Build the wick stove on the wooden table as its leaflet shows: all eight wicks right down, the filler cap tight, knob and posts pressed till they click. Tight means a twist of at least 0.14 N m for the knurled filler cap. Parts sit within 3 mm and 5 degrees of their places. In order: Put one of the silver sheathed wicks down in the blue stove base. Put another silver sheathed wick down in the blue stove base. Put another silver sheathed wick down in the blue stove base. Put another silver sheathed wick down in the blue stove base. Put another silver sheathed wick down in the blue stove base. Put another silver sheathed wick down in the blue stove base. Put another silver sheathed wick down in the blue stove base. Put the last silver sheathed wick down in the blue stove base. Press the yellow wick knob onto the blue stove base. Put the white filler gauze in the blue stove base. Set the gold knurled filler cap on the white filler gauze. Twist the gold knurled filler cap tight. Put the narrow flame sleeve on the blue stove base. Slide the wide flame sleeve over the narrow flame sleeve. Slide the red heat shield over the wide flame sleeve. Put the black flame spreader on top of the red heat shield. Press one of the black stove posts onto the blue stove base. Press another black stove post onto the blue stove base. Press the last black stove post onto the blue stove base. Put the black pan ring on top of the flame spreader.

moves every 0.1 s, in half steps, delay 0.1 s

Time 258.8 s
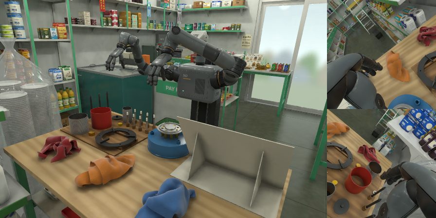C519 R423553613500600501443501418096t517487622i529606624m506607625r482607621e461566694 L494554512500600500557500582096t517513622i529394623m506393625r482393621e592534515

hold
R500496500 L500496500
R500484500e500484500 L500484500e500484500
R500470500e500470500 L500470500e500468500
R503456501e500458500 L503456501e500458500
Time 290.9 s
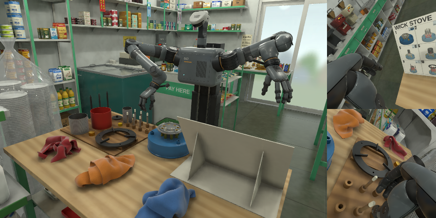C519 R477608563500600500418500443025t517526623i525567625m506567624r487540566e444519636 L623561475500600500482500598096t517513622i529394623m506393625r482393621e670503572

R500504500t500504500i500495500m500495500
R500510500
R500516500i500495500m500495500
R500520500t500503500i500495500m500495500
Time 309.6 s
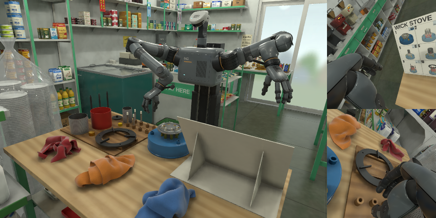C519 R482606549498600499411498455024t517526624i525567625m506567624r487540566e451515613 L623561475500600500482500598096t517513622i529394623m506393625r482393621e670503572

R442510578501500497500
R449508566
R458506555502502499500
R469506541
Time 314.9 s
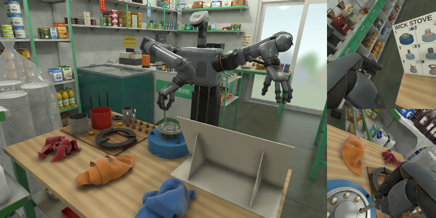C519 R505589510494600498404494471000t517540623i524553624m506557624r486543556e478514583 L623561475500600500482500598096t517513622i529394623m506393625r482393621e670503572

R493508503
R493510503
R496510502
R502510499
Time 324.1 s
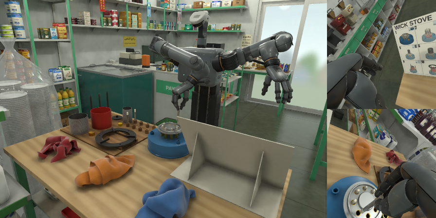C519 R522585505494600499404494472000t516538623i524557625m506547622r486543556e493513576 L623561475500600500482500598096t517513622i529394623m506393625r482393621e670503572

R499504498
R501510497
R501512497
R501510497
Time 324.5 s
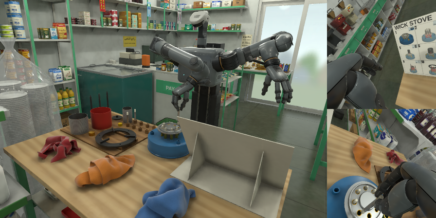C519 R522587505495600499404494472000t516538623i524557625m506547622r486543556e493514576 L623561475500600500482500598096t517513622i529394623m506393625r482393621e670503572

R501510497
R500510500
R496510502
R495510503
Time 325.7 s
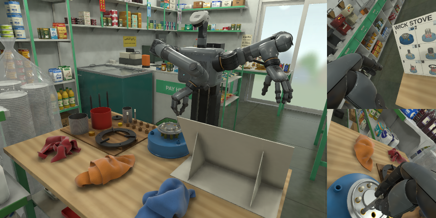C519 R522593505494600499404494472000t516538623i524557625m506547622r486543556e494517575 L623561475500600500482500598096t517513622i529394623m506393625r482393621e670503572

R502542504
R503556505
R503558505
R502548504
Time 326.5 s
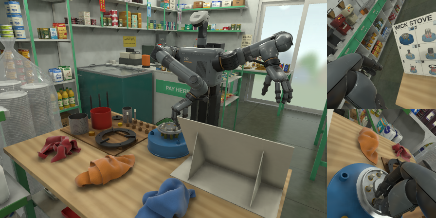C519 R522608506494600499404494472000t517538623i524556624m506547622r486543556e496525574 L623561475500600500482500598096t517513622i529394623m506393625r482393621e670503572

hold
Rt501505499i500495499
Rt500502500i500498500
Rt499500500i500501500m500501500
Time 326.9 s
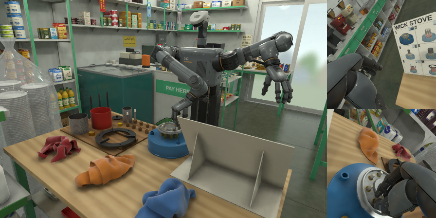C519 R522608506494600499404494472000t517538623i524556625m506547623r486543556e496525574 L623561475500600500482500598096t517513622i529394623m506393625r482393621e670503572

Rt500499500m500502500
Rt500498499i500502499m500503499
Rt500497500i500502500m500503500
Rt500494500i501505500m500509501r500499502
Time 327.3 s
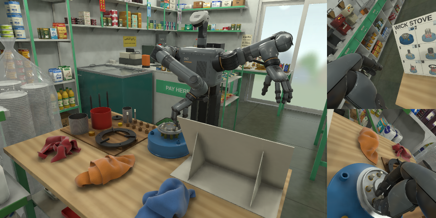C519 R522608506494600499404494472001t517537623i525559625m506549622r486543556e496525574 L623561475500600500482500598096t517513622i529394623m506393625r482393621e670503572

Rt500490501i501510500m500519502r500499505
Rt500492500m500521501r500499505
Rt500495500i500504500m500512501r500499505
Rm500502501r500499505
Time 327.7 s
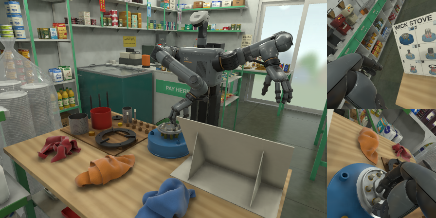C519 R522608506494600499404494472024t517528623i525568625m506568623r487542561e496525574 L623561475500600500482500598096t517513622i529394623m506393625r482393621e670503572

Rr500499504
R501496502r500499503
R501484502m500499500
R498472501
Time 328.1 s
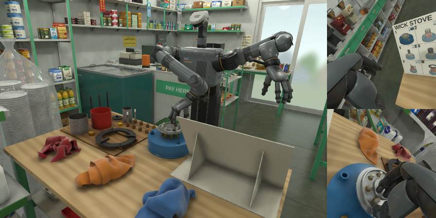C519 R522607506494600499404494472024t517527623i525568625m506568624r487540566e496525574 L623561475500600500482500598096t517513622i529394623m506393625r482393621e670503572

R490470511
R478476524500496500500
R464486537500488500500
R451492550500482500500
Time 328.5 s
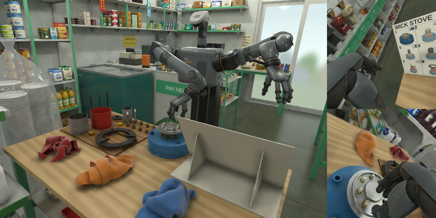C519 R519602509494600498405494469024t517527623i525567625m506567624r487540566e491520576 L624561475500600500482500598096t517513622i529394623m506393625r482393621e670503572

R441498561501478497500
R436500570502474499500
R433504574502474499500
R430506573502474499500
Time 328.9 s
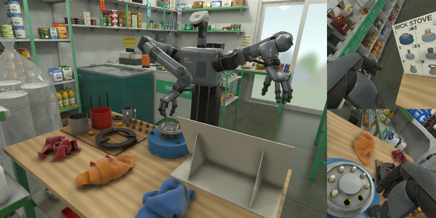C519 R506602523496600497412495453024t517527623i525567625m506567624r487540566e475513586 L623561475500600500482500598096t517513622i529394623m506393625r482393621e670503572

R432506572504474498500
R432506572504474498500
R432508572502474499500
R431510575502474499500
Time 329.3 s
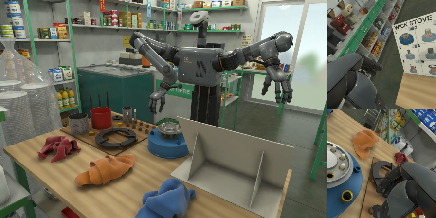C519 R491603540497600498423497436024t517527623i525567625m506567624r487540566e459507604 L623561475500600501482500598096t517513622i529394623m506393625r482393621e670503572

R433510574502474499500
R433508574502474499500
R432508572502474499500
R432510572502474499500
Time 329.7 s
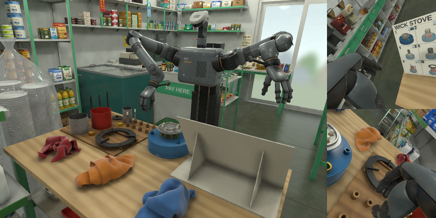C519 R476605556498600499438498421024t517527623i525567625m506567624r487540566e449505629 L623561475500600500482500598096t517513622i529394623m506393625r482393621e670503572

R434510571502474499500
R438508569502476499500
R444506560502478499500e519526615
R454506548502482499500e520528590
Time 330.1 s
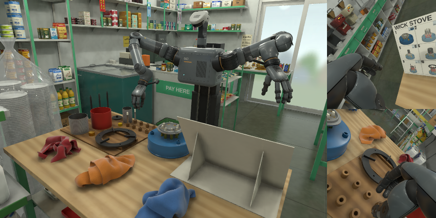C519 R463607571499600499455499411024t517527623i525567625m506567624r487540566e449507659 L623561475500600500482500598096t517513622i529394623m506393625r482393621e670503572

R464506537502486499500e519520564
R476504525502490499500e514512540
R488502512
hold
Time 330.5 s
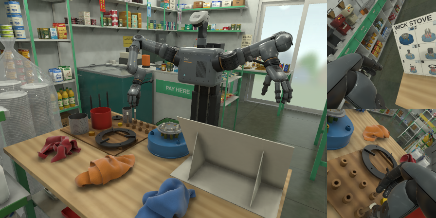C519 R456608579500600500463500407024t517527623i525567625m506567624r487540566e453512674 L623561475500600500482500598096t517513622i529394623m506393625r482393621e670503572

R500500500
hold
Rt500502500i500497500m500498500
R500504500t500504500i500495500m500495500
R500510500i499495500
R500514500t500504500i499495500m500495500
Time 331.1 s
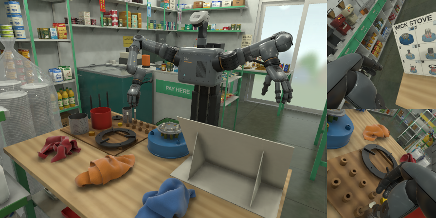C519 R456609579500600500463500407020t517528623i525565625m506565624r487540566e453512674 L623561475500600500482500598096t517513622i529394623m506393625r482393621e670503572

R500518500t500503500i499495500m500495500
R500526500t500503500i499494500m500495500
R498530501t500503500i499494500m500495500
R498522501t500504500i499494500m500495500
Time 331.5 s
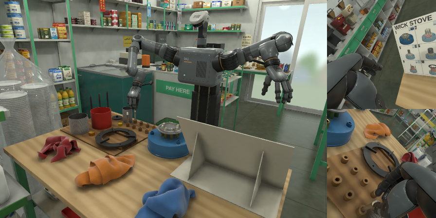C519 R456613579500600500463500407010t517532623i525559625m506559625r487540566e451512671 L623561475500600500482500598096t517513622i529394623m506393625r482393621e670503572

R500512500t500504500i499494499m500495500
Rt500504500m500495500
Rt500502499i500498499m500499499
Rt501506498i500497499m500498498r500500499
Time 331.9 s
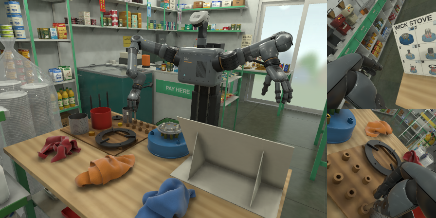C519 R455616579500600500463500407002t517535624i524553625m506554625r487540566e450513669 L623561475500600500482500598096t517513622i529394623m506393625r482393621e670503572

Rt501511496i500495498m500497497r500500497
R500498500
R500484500m500495498r500500497
R500466500r500500497
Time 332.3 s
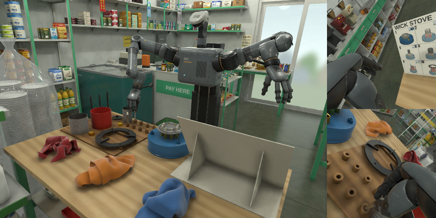C519 R456616579500600500463500407000t517537623i524552624m506554624r487540564e450513669 L623561475500600500482500598096t517513622i529394623m506393625r482393621e670503572

R502450499
R508440494r500500497
R522440476500496500500
R535446457498492501500i500495498r500501497
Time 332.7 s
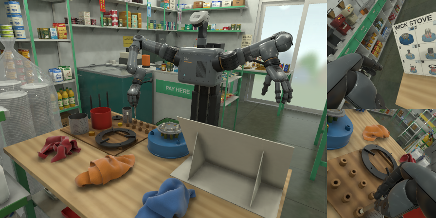C519 R456606578500600500463500407000t517537623i524552624m506554624r487540561e453512675 L623561475500600500482500598096t517513622i529394623m506393625r482393621e670503572

R550454441498492501500
R558458431499492498500
R562466426499492498500r500501499
R564470425498492501500e485468403
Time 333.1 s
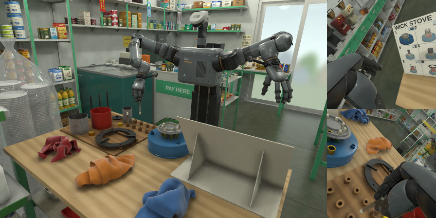C519 R466595566500600499469499405000t517537623i524552624m506554624r487541558e451509666 L623561475500600500482500598096t517513622i529394623m506393625r482393621e670503572

R566474425496490502500e494468399
R566476425496490500500
R566478425497492499500
R566480425498492501500
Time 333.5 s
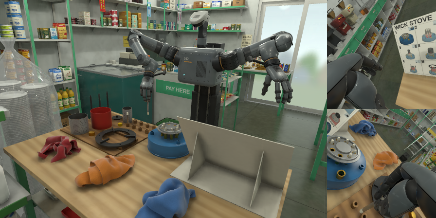C519 R481589549500600497475497403000t517537623i524552624m506554624r487542557e449502644 L623561475500600500482500598096t517513622i529394623m506393625r482393621e670503572

R566482425496492502500
R566484425496492500500e526490410
R564486425497490499500e531490417
R565488427497490499500
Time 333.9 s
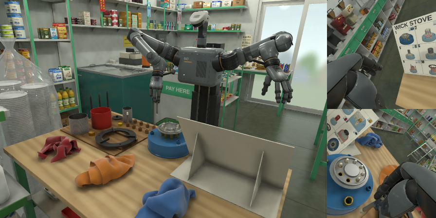C519 R495585532499600496481496402000t517537623i524552624m506554624r487542557e453500623 L623561475500600500482500598096t517513622i529394623m506393625r482393621e670503572

R556492436496492500500
R546498447
R531506463498496501500
R519512480
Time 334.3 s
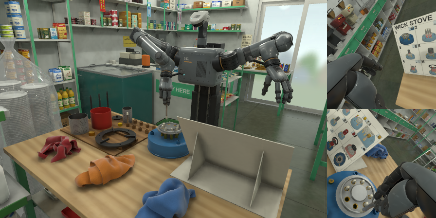C519 R508584518500600495487495401000t517537623i524552624m506554624r487542557e460501607 L623561475500600500482500598096t517513622i529394623m506393625r482393621e670503572

R507508492
R501502497
hold
hold
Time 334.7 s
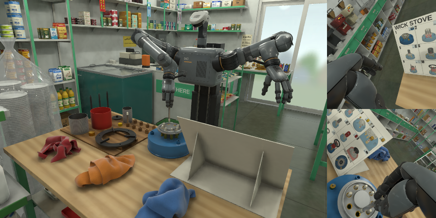C519 R510585515499600495488494401000t517537623i524551624m506554624r487542557e462502604 L623561475500600500482500598096t517513622i529394623m506393625r482393621e670503572

hold
R499504503
R499508503
R499512503
R501512502
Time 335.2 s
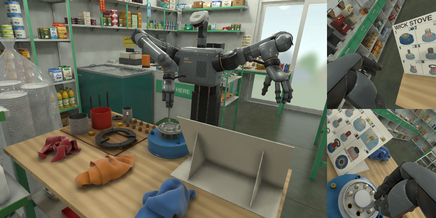C519 R510586515499600494488494401000t517537623i524552624m506554624r487542557e462502604 L623561475500600500482500598096t517513622i529394623m506393625r482393621e670503572

R502510504
R501510502
R497510499
R496510497
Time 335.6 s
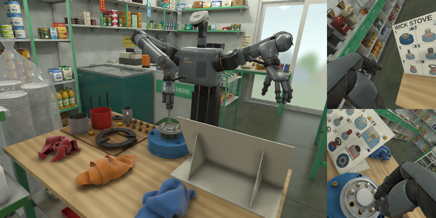C519 R511589515499600494488494401000t517537623i524552624m506554624r487542557e462503603 L623561475500600500482500598096t517513622i529394623m506393625r482393621e670503572

R496510495
R496510497
R500510500
R501508502
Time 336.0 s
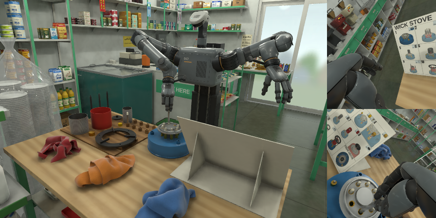C519 R510591515499600494488494401000t517537623i524551624m506554624r487542557e462505602 L623561475500600500482500598096t517513622i529394623m506393625r482393621e670503572

R501504502
R501502502
hold
hold
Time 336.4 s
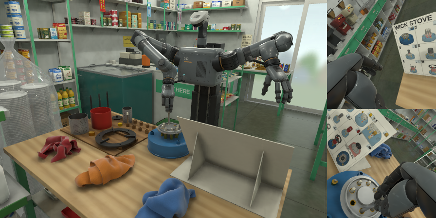C519 R510592515499600494488494401000t517537623i524551624m506554624r487542557e462505602 L623561475500600500482500598096t517513622i529394623m506393625r482393621e670503572

R503520501
R503542501
R502558499
R502562499
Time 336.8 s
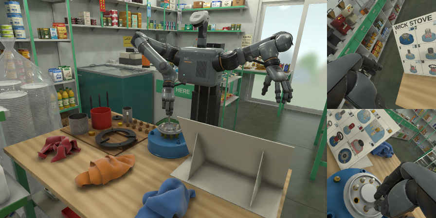C519 R510599515499600495488494401000t517537623i524551624m506554624r487542557e462507600 L623561475500600500482500598096t517513622i529394623m506393625r482393621e670503572

R501550502
R501530502
R501514502
hold
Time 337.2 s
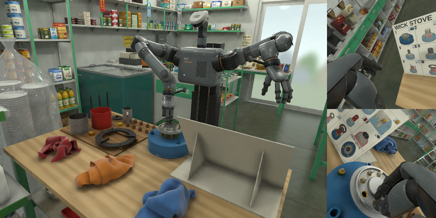C519 R510608515499600495488495401000t517537623i524551624m506554624r487542557e463513597 L623561475500600500482500598096t517513622i529394623m506393625r482393621e670503572

R500500500
hold
Rr500501499
Rt501504499i500500499m500500499r500500501
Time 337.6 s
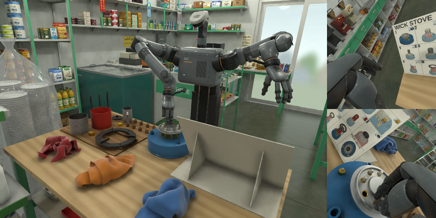C519 R510608515499600495488494401000t517537623i524551624m506554624r487542557e463514597 L623561475500600500482500598096t517513622i529394623m506393625r482393621e670503572

Rt500496500i501509501m500507500r500499505
Rt500490501i501511500m500512500r500498510
Rt500489501i501514500m500512500
Rm500507500
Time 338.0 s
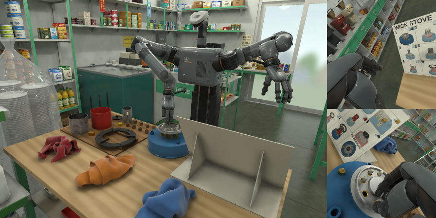C519 R510608515499600495488494401013t517531623i525560624m506563624r487541564e463514597 L623561475500600500482500598096t517513622i529394623m506393625r482393621e670503572

Rt500497500
Ri500501501
R500496500
R500484500
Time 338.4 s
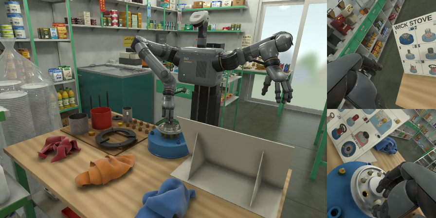C519 R510608515499600495488494401024t517527623i525568625m506567624r487541567e463514597 L623561475500600500482500598096t517513622i529394623m506393625r482393621e670503572

R496470502
R485470511499502498500
R473478522499506498500
R455488535502514499500e481480535
